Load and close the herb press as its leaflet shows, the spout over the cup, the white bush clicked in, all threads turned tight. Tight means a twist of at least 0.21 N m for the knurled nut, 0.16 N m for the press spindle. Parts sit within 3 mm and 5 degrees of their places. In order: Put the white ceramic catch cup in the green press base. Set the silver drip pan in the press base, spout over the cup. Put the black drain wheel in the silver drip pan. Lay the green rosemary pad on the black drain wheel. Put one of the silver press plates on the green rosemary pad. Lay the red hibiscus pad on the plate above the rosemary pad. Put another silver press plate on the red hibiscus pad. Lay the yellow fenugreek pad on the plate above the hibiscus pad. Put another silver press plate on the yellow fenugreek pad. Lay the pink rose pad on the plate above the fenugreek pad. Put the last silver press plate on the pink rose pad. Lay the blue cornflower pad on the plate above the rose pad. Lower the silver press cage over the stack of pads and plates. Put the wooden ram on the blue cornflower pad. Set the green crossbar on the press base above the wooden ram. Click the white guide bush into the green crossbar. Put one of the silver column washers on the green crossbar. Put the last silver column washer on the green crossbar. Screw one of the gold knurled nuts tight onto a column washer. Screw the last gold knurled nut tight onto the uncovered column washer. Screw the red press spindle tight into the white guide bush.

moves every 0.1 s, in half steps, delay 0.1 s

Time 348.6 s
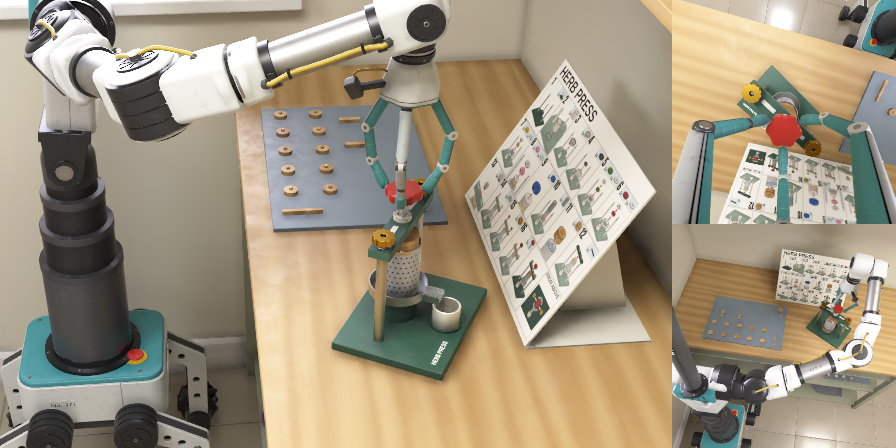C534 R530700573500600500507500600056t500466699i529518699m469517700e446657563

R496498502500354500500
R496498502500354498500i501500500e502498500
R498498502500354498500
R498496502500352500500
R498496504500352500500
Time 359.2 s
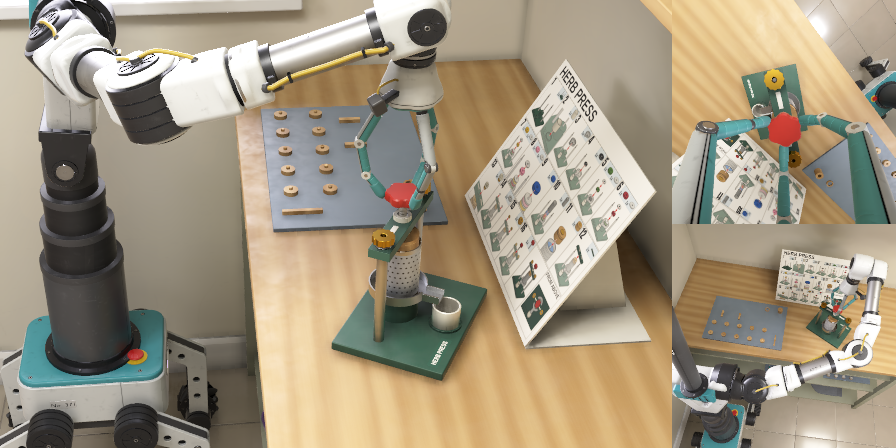C534 R530701573500600500462500593045t500471699i526515699m475514699e446658562

R494496504498536500500
R494496504498536500500
R494496504500534500500
R494496504500534500500e502494502
R494496504500534500500
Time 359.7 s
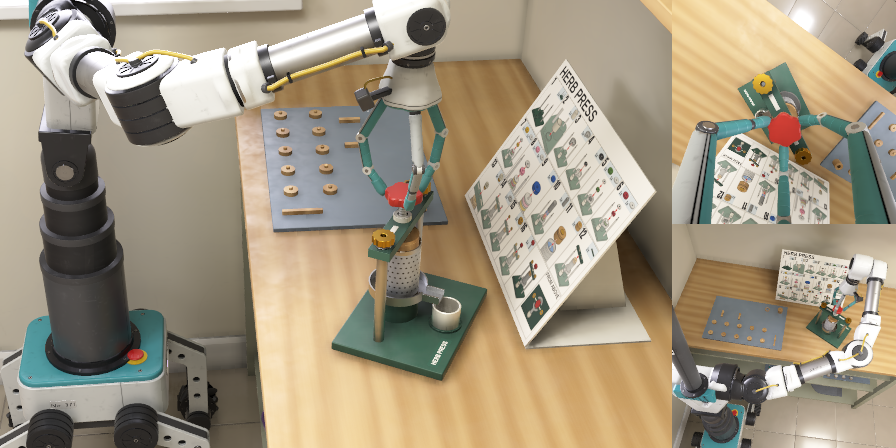C534 R530701573500600500487500599045t500471699i526515699m475514699e446658562

R494496504500536500500
R494496504500536500500
R494496504500536500500i475486491
R494496504500536502500
R494496504500532502500
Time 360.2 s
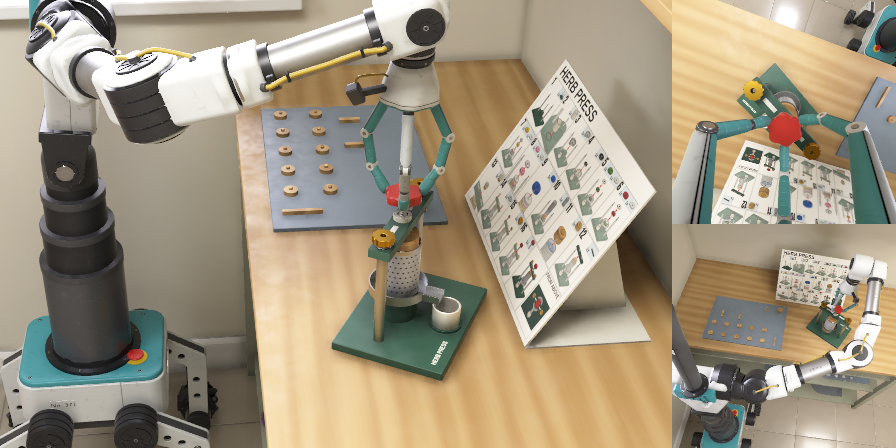C534 R530701573501600500512500599045t500471699i527515699m475515699e445657562

R494496504500524500500
R496496502500500500500i474488491m522483492
hold
Rt500518496i473489492m521482492
hold
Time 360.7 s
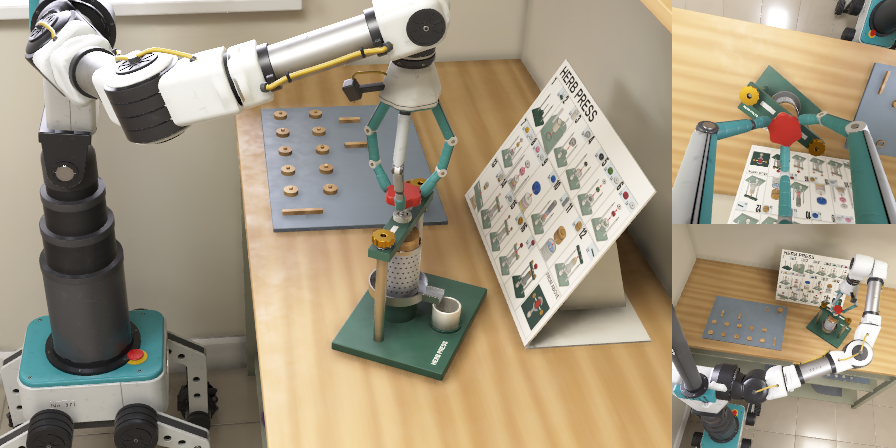C534 R530701573500600500523500597045t500472699i527514699m476516699e445658562

hold
Rt500517496i475489492m521484493
Rt500508498i488495497m510492497
Rt500499500i500500501m500500501
Ri501500500m499500500
Rt500498500i501501500m499500500
Rt500498500i502501499m499500499
Rt500497500i503501500m498501500
Rt500494500i505503500m494503500
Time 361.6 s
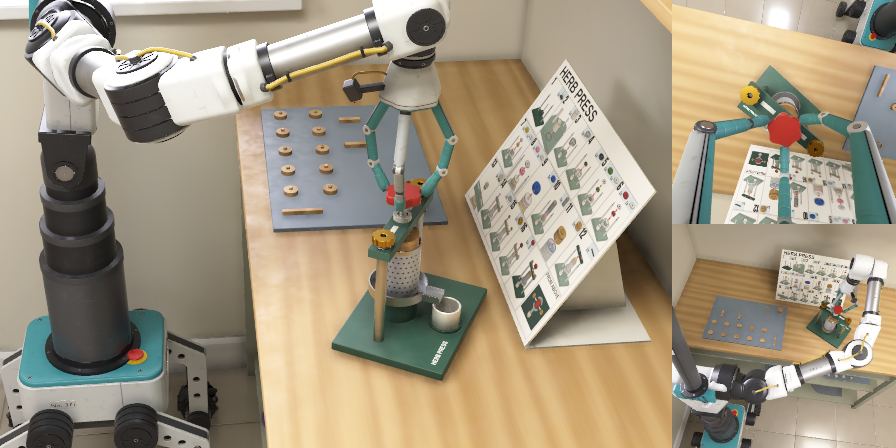C534 R530701573500600500522500598052t500468699i529516699m473517699e446658562

Rt500494500
hold
Ri500501500m499500500
R498482504t500494500i505503500m495502500
R498460504t500491500i507504500m493504500
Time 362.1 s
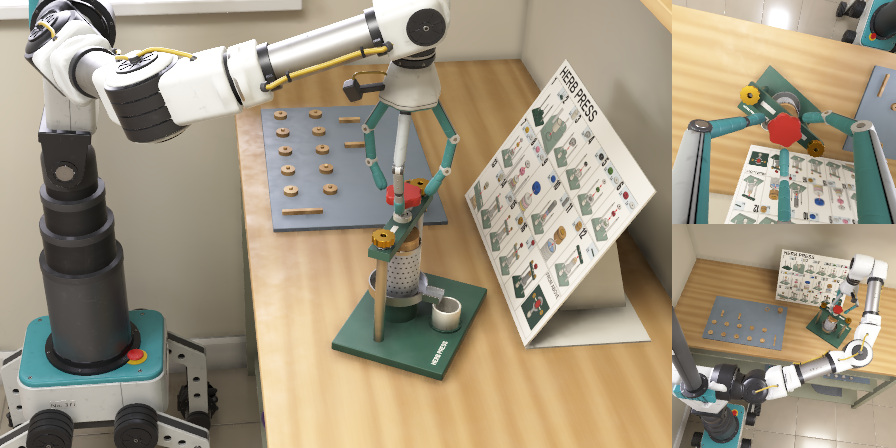C534 R530701573500600500522500598063t500462699i533519699m467519699e446658562

R488434507
R473412515
R451412526e480466501
R430428539m499500500e458466490
R422450543e447470484
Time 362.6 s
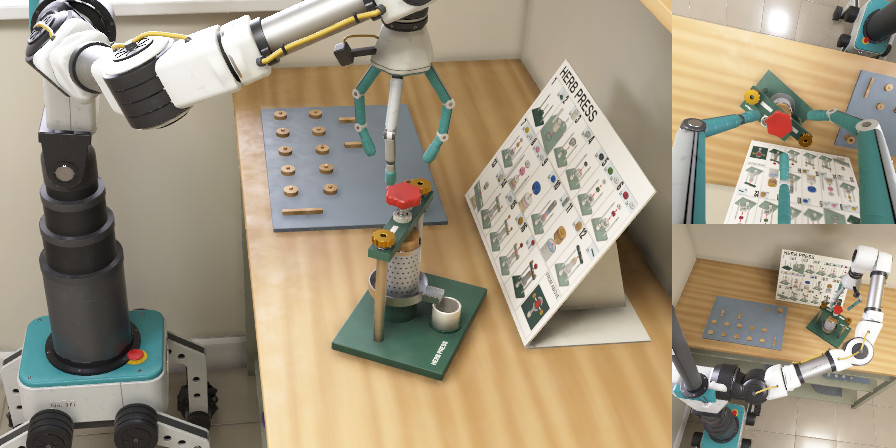C534 R525687575500600500522500598079t500453699i540523699m461523699e445653564

R428468539e449484482
R449482528e466488489
R471492517e482498493
hold
R494496504
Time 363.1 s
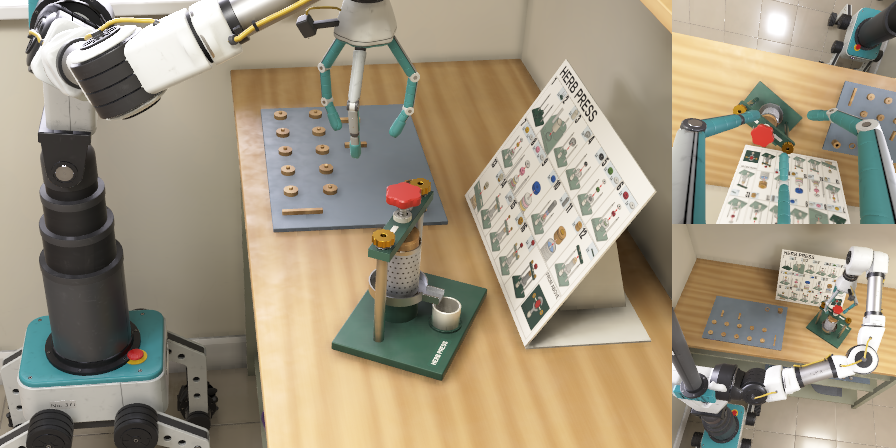C534 R515682581500600500522500598079t500453699i540523699m460523699e437649561

hold
hold
hold
hold
hold
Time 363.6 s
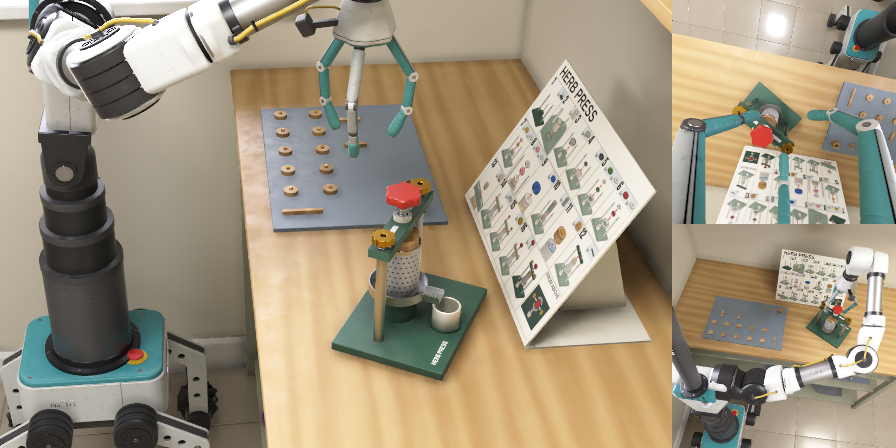C534 R514682581500600500522500598079t500453699i540523699m460523699e437649561

hold
hold
hold
hold
hold
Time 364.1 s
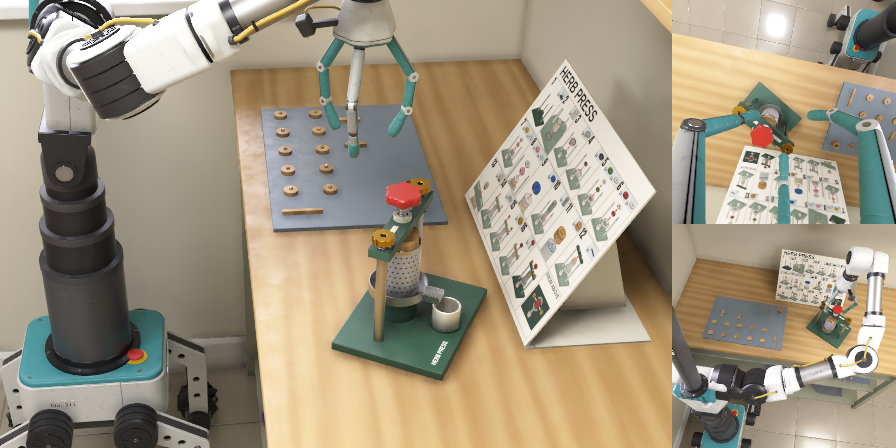C534 R514682581500600500522500598079t500453699i540523699m460523699e437649561

done
